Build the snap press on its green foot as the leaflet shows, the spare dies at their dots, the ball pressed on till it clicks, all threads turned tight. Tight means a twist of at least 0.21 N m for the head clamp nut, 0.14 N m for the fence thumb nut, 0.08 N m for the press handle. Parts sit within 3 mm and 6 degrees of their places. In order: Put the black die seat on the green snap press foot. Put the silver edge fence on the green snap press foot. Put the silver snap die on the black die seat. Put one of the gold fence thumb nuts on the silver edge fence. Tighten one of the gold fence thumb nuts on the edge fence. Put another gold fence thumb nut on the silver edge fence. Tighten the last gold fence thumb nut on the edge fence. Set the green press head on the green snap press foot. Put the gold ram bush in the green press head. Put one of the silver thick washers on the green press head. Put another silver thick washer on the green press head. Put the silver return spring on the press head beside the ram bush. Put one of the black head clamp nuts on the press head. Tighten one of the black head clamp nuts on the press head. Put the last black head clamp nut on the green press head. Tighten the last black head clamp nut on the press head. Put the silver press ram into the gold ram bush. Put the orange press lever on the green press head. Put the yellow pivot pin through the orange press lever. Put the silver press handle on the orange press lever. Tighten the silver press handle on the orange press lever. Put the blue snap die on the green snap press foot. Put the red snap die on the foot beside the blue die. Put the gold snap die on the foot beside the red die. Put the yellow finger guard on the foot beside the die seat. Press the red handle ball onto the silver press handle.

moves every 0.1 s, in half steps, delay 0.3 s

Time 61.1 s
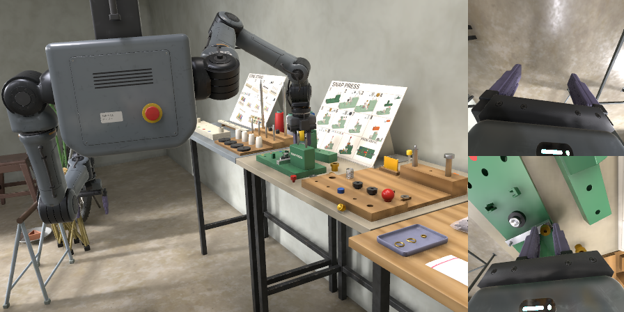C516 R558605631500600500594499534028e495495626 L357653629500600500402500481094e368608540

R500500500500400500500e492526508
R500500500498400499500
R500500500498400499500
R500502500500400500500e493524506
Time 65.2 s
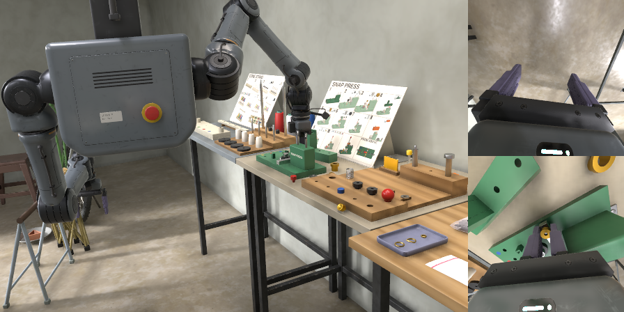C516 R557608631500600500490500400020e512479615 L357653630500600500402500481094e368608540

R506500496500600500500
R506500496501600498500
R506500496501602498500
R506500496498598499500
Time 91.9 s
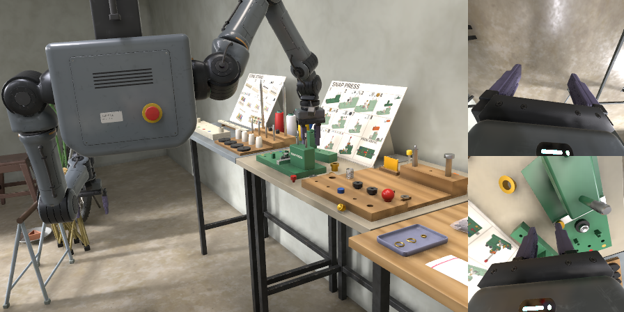C516 R567599628500600503402501478037e527468599 L357653629500600500402500481094e368608540

R515506472499424497500
R516506470498424499500
R516506470499426497500e499512513
R514506469499426497500
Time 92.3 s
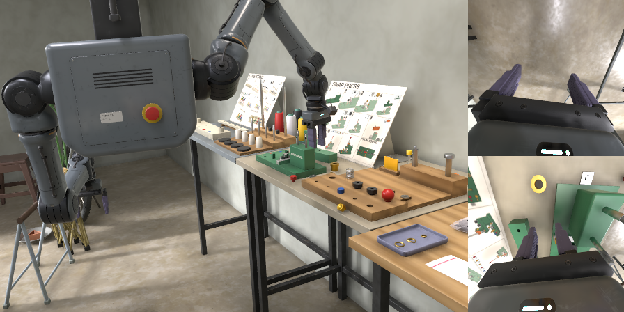C516 R571599623501600503425503434037e524470602 L357653629500600500402500481094e368608540

R512508468499426497500
R512508468499424497500
R514508469498424499500
R513508471498426499500
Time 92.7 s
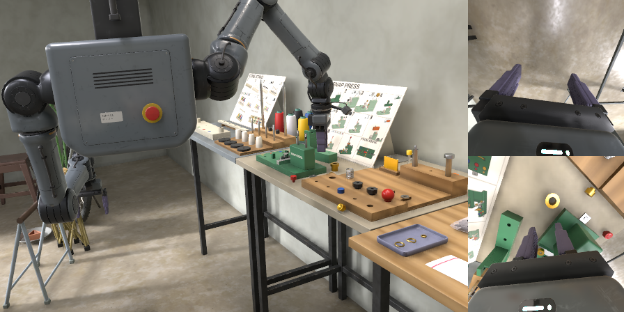C516 R574601615501600502481503402037e523474607 L357653629500600500402500481094e368608540

R511508470499426497500e505520513
R509510469499426497500
R509510469498426499500
R507510470498424499500
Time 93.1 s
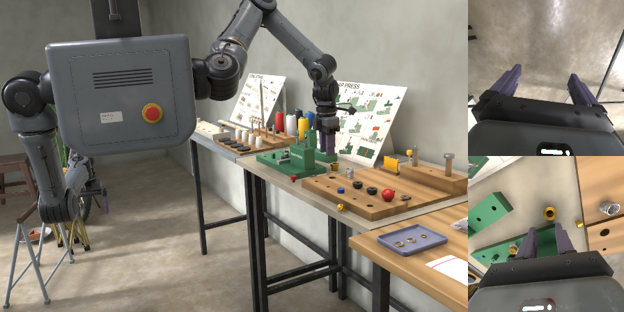C516 R577603610501600502531502405037e523478610 L357653629500600500402500481094e368608540

R504510471498424499500
R500510471498426499500
R495510472498426499500e502522510
R492510474498428499500
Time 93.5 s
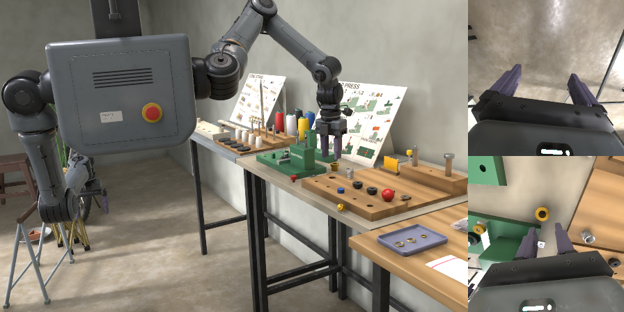C516 R579605602501600502583500444037e524485614 L357653629500600500402500481094e368608540

R491508476498432499500
R491506481497442501500
R493506486499458502500
R496504489500470500500
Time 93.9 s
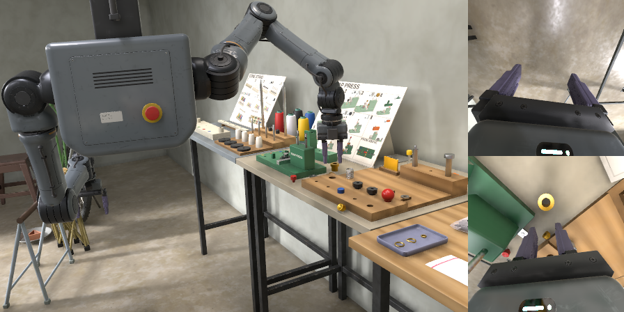C516 R578607596501600501600499497037e523490617 L357653629500600500402500481094e368608540

R496504489500476500500
R494504493500478500500
R496502494498480499500
R496502494498484499500
